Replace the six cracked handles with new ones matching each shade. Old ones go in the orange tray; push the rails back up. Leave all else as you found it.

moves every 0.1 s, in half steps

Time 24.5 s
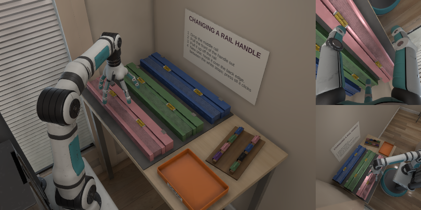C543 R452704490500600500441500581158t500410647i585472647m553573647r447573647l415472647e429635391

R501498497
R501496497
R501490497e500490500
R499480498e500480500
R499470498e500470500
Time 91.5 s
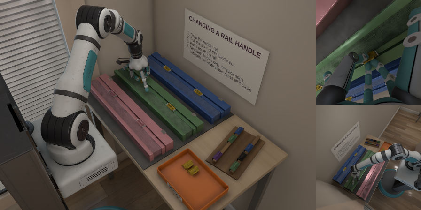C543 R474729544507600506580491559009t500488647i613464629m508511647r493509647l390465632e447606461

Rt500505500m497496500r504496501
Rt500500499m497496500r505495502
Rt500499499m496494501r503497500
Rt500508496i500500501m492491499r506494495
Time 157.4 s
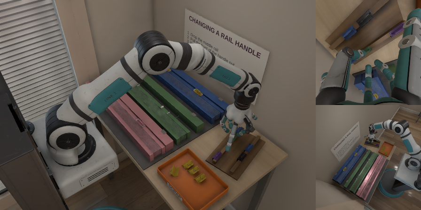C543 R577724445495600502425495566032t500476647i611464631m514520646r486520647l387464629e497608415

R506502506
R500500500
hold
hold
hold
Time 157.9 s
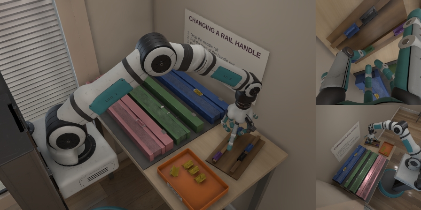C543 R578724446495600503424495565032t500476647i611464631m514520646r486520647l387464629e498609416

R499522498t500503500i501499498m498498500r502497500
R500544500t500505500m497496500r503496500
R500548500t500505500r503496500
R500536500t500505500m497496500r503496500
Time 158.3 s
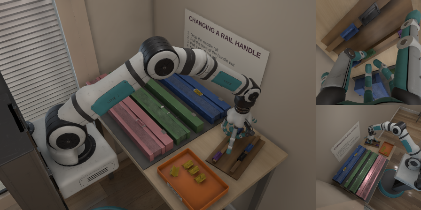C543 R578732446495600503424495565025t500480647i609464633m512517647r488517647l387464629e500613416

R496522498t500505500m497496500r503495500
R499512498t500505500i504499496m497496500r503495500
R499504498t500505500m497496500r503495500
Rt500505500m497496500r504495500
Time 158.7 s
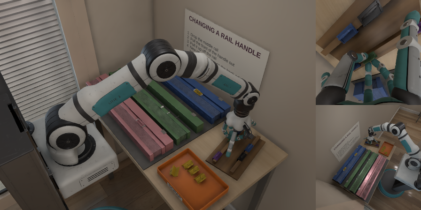C543 R578735446496600503424495565014t500486647i609464633m509513647r491512647l387464629e501615417

Rt500505500m497496500r503495500
Rt500505500m497496500r504495500
Rt500505500m496495500r505494502
Rt500500499m496495500r505494501
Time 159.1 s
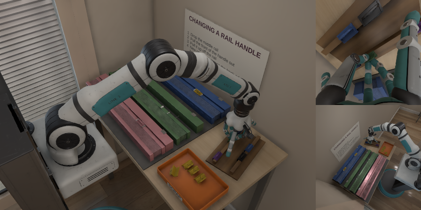C543 R578735446496600503424495565004t500490648i609465633m508509648r495507649l387464629e501615417

Rm494494501r502497500
Rt500508496i503499497m495496496r505495495l501500501
Rt500514493i501500499m492493491r507492492l506502505
Rt500517491i497501502m491491489r510488490
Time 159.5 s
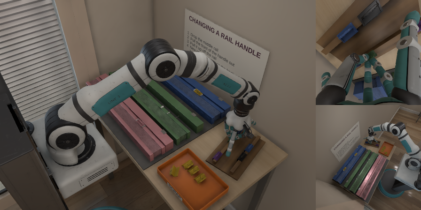C543 R578735446496600503424495565001t500490647i608465633m507506649r495505649l388464630e501615417

R494500499i495502504l506502505
R493492500t500514492i495502504l506502505
R494472502l506502505
R498454501t500513492i499500500l506502504
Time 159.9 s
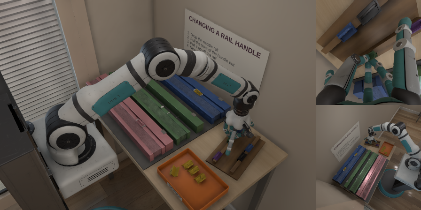C543 R578733446495600503424495565001t500492647i600468640m507507647r495506649l396466637e500613417

R497446499r509487491l506502504
R496452498l507502504
R499470498l507502504
Rl507502504
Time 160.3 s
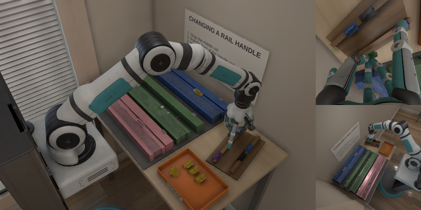C543 R577724446496600503424495565001t500492647i595469643m507507647r495506649l404469641e497608416

Ri504499497m490490491l507502504
hold
R496496501500502500500
R478486510500514500500
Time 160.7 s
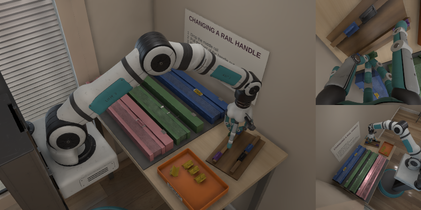C543 R577724446495600503425495565001t500492647i595469643m506507647r495506649l410471645e497608416

R458476523500528500500
R438474536499542498500
R423478546499556498500
R416482550499562498500
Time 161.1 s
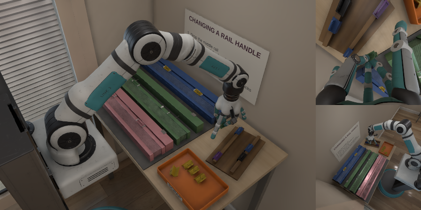C543 R565719454497600503448496585001t500492647i595469643m506507647r495506649l411471645e489599418

R413486550500562500500
R413490550502562499500
R415492549502562499500
R415494549502562499500
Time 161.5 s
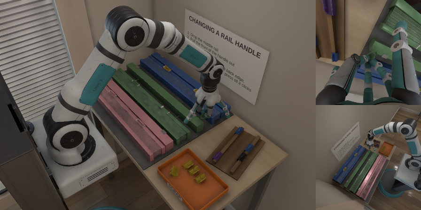C543 R549717463500600504486496599001t500492647i595469643m506507647r495506649l411471645e477591421

R415496549503564501500
R413498550503564501500t500512493r508487491
R415500549503562501500
R415502549504562499500
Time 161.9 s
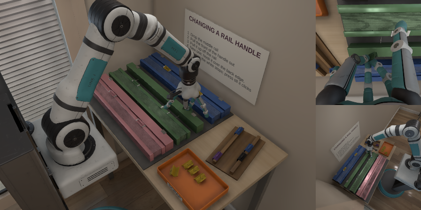C543 R528717476504600505537494593001t500492647i595469643m506507647r495506649l411471645e467586425

R416504548504562499500
R421504544504558499500
R431508538506552501500
R450508526504540502500
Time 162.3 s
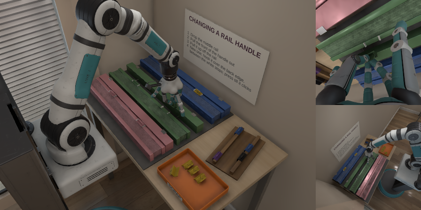C543 R511718486507600505572492568001t500492647i595469643m506507647r495506649l411471645e460584428

R469506515503526501500
R486504507501512502500
R494502502501504502500
hold
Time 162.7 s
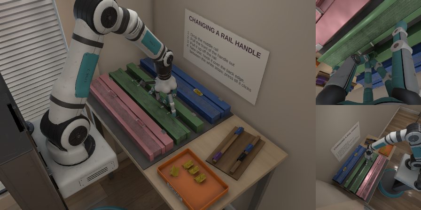C543 R507720489507600505580492559001t500492647i595469643m506507647r495506649l411471645e458584430

hold
hold
Rm490489491r508486491
hold
R501496494
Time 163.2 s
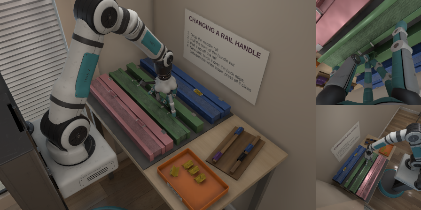C543 R507720488507600505580492559001t500492647i595469643m506507647r495506649l411471645e458584430

hold
hold
hold
R501516497
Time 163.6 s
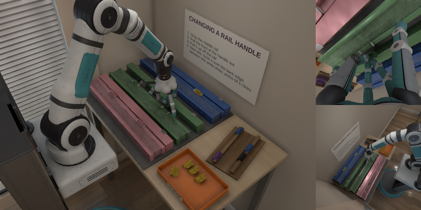C543 R507720488507600506580491559001t500492647i595469643m506507647r495506649l411471645e458584430

R501532494
R501538494
R497532495
R493520493
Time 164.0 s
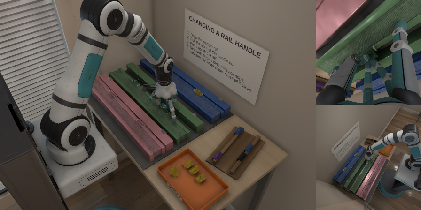C543 R507728488506600505580492559001t500492647i595469643m506507647r495506649l411471645e461587433

R489508490
R488502489
R487502487t499511494
R492504491
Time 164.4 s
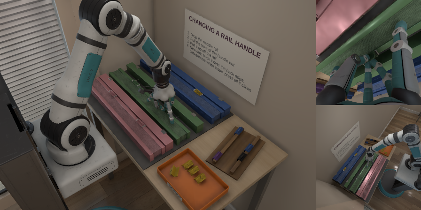C543 R505729486507600506580491559001t500492647i595469643m506507647r495506649l411471645e461586433

R497508495t499512493m492490492
R497516495
R497526495
R497534495t500514492r510488491
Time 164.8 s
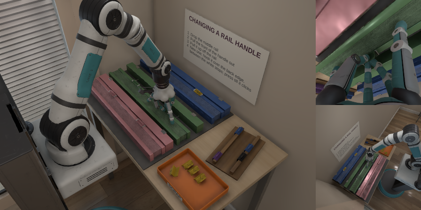C543 R505729486508600506580490559001t500491647i595469643m506506647r495505649l411471645e461587433

R497542495498500501500
hold
R497544495
hold
hold
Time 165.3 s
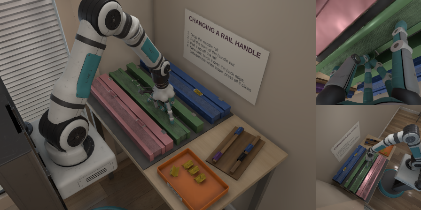C543 R505729486509599506580489559001t500492647i595469643m506506647r495506648l411471645e461587434

R498524497
R499508496
R499498496
R501494497
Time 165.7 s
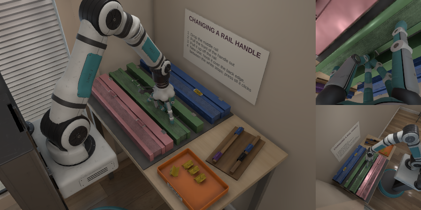C543 R505729486507600505580491559001t500492647i595469643m506507647r495506649l411471645e461587433

R501492497
hold
hold
R507498503t500517488i506498496m489487490r512484488l499500499
R514500507t500527479m484480482r518476479l497499498
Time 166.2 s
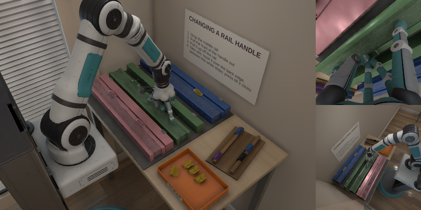C543 R505729486507600505580492559001t500491647i595469643m507506647r495506649l411471645e461587433

R527500516t500535469m480475474r521471471l498499499
R534500523l499500500
R534498523t500535469i502499498l501500501
R532498520l502501501
